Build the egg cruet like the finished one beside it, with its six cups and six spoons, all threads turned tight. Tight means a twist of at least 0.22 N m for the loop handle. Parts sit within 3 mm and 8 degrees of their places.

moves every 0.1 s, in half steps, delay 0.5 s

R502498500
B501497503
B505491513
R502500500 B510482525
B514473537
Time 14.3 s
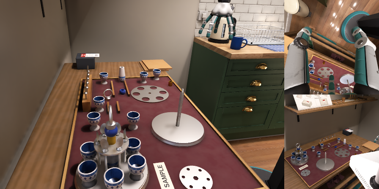C527 R600545517500600500479500402158t500410647i585472647m553573647r447573647l415472647e643408462

B519465548
B523459558
B526454565
B529450571
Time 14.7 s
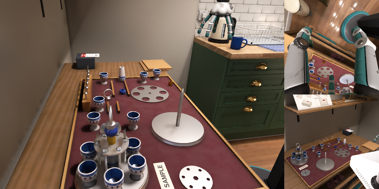C527 R596545517500600500483500401158t500410647i585472647m553573647r447573647l415472647e640408465

B531448575
B531448576
B530449574
B529450571
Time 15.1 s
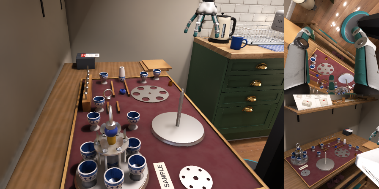C527 R575545521500600500500500400158t500410647i585472647m553573647r447573647l415472647e628408476

B527454566
B524459559
B520465550
B515472540
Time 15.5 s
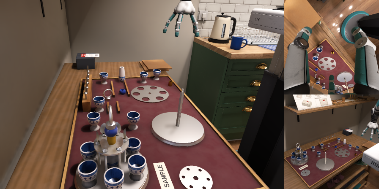C527 R546545519500600500523500403158t500410647i585472647m553573647r447573647l415472647e608408486

B510480528
B505489516
hold
hold
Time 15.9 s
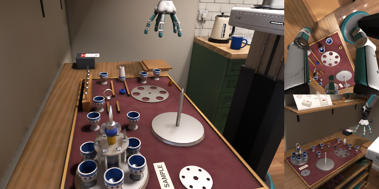C527 R524545512500600500540500408158t500410647i585472647m553573647r447573647l415472647e591408492

hold
hold
hold
R502502502
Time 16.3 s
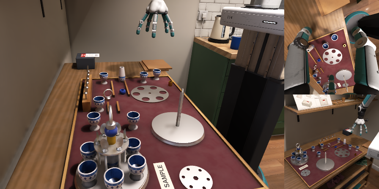C527 R518545509500600500545500411158t500410647i585472647m553573647r447573647l415472647e586408492

R502510500e500512500
R502524500e502528500
R502538500e502540500
R502548500e496544500
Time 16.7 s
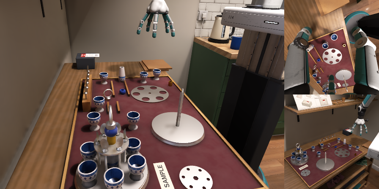C527 R518545509500600500545500411158t500410647i585472647m553573647r447573647l415472647e586408493

R502550500e494544502
R502544500e498542500
R502540500e500542500
R502538500e502540500
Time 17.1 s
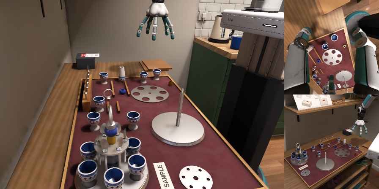C527 R518551509500600500545500411158t500410647i585472647m553573647r447573647l415472647e586413493

R502538500e500540500
R502536502e502538500
R502536502e502540500
R502538500e502540500
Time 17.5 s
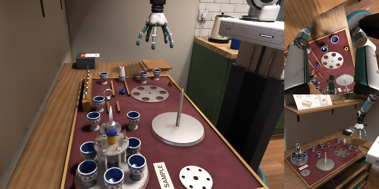C527 R518561509500600500545500411158t500410647i585472647m553573647r447573647l415472647e585423493

R502532500e504538498
R502520500e508530498
hold
hold
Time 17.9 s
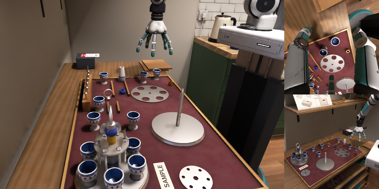C527 R518570509500600500545500411158t500410647i585472647m553573647r447573647l415472647e585432493

hold
hold
hold
R498502482500502500500t500502500i498501500m499498500r501498500l502501500
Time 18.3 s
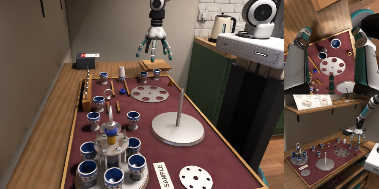C527 R518575509500600500545500411158t500410647i585472647m553573647r447573647l415472647e586438493

R495504460500508500500t500505500i495502500m497496500r503496500l505502500
R492512432500524500500
R488518408500540500500t500503501i496501501m498497501r502497501l504501501
R487524394500554500500t500512503i482506504m489485504r511485504l518506504
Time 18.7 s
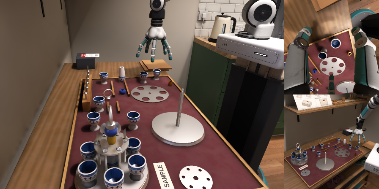C527 R518575509500600500545500411158t500410647i585472647m553573647r447573647l415472647e586438493

R487528394500562502500t500501500i500500499m500499500r500499500l500500499
R490544406498560502500t500504500i492503501m495493501r505493501l508503501
R496558424498556500500t500495498i508497497m505507497r495507497l492497497
R505572452498546500500
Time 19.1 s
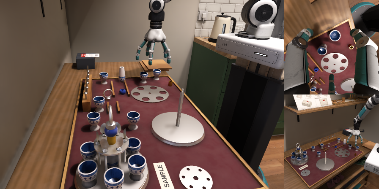C527 R516578495500600500529500404154t500415647i580474647m550569647r450569647l420474647e584439487

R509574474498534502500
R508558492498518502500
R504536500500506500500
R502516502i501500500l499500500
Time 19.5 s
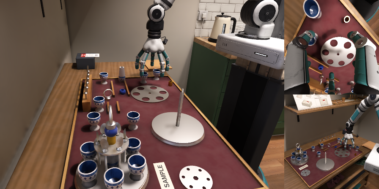C527 R514587474500600501484501401140t500420648i573476648m545562649r455562649l427476648e576444479

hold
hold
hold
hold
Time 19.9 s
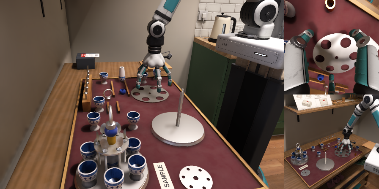C527 R515600470500600500469500405152t500416647i579474646m549568647r451568647l421474646e568450476

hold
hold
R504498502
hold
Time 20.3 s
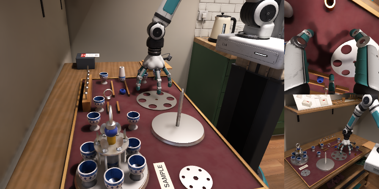C527 R515601470500600500469500405152t500416647i580474646m549568647r451568647l420474646e567451476

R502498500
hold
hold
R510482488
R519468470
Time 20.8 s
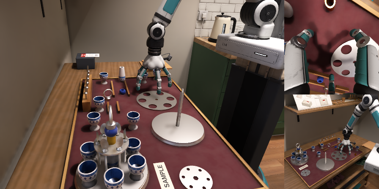C527 R516601470500600500469500405152t500416647i580474646m549568647r451568647l420474646e568450476

R529464441
R534472421
R525492439
R513512470
R504528494
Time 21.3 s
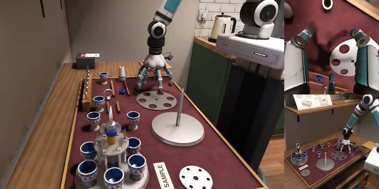C527 R517597467500600500469500405152t500416647i580474646m549568647r450568647l420474646e571448475

R502532502
R502520502
hold
hold
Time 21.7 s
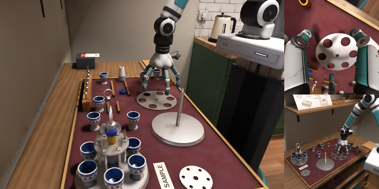C527 R523595455500600501469501405152t500416647i580474646m550568646r451568646l420474646e574446468

hold
R500512502
R498524502
R500528502
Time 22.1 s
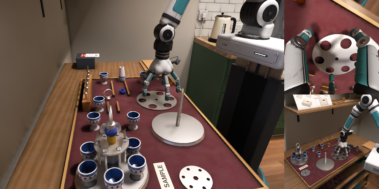C527 R523600454500600500469501405152t500416647i580474646m550568646r451568646l420474646e571449467

R500524502498500502500
R500514502
hold
R502500500
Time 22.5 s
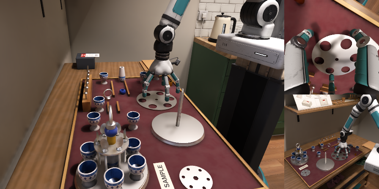C527 R523603454500600500469500405152t500416647i580474646m550568646r451568646l420474646e569450467

Rt500502500i498501500m499498500r501498500l502501500
Rt500505500i494502500m497496500r503496500l506502500
Rt500508500i492503500m495493500r505493500l508503500
Rt500510500i490503500m494492500r506492500l510503500
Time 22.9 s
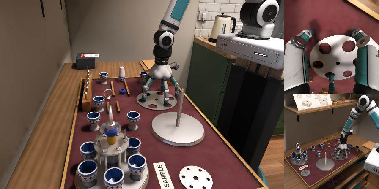C527 R522606454500600500469499405152t500416647i580474646m550568646r451568646l420474646e567453467

Rt500508500i500500501m494491500r506491500l500500501
Rt500506500i502499500m493491500r507491500l498499500
Rt500505500m493491500r507491500l497499500
Rt500506500m499500500r501500500
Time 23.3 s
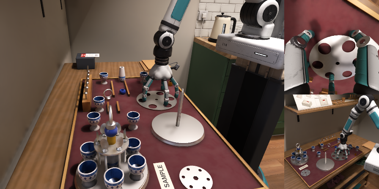C527 R522606454499600500469499405141t500422647i575476646m546564647r454564647l425476646e567453466

Rt500506500
R502500504t500506500
Rt500505500
Rt500504500
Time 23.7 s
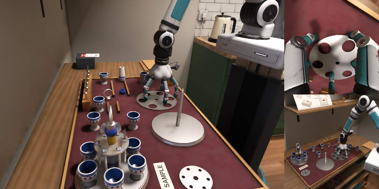C527 R522606454499600499469499405122t500431647i575475646m542555646r458555646l425475646e567453466

hold
Rt500491500i497501501m498498501r502498501l502501501
Rt500496500i490504502m493491501r507491501l510503502
Rt500499500i489504502l511503502
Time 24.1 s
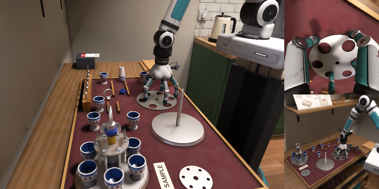C527 R522606454499600499469499405119t500438647i575475646m542556646r458556646l425476646e567453467

Rt500504500i489504501m492490500r508490500l511504501
Rt500504500i490504501m491491500r509490500l509504501
Rt500504500i490504501m490490500r510490500l510504501
Ri488505501m489489500r511489500l511505501
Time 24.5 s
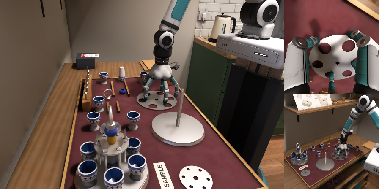C527 R522606454499600499469499405121t500434647i573476647m542556647r459556647l427476647e567452467

R500498502t500504500i487505501m488488500r512488500l513506501
Rt500504500i485506501m487487499r513487499l514506501
Rt500504500i484507501m486487499r513486499l516507501
Rt500504500i482508501m485486499r514485499l518508501
Rt500504500i481509501m485485499r515484499l519509501
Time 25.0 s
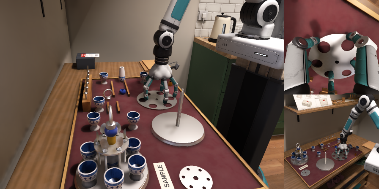C527 R522606454500600500469499405114t500439647i569476647m542552647r459553647l430476647e567452467

Ri480509501m484484499l520509501
hold
R504500500r516484499
R504496502
R502492502
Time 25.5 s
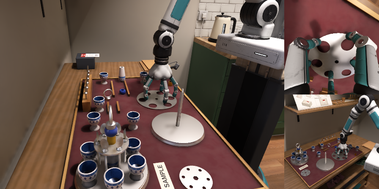C527 R522606454500600500469500405111t500442647i569475647m542551647r458552647l430475647e567452467

R500486502
R502482500
R502486500
R502492502
R500496502
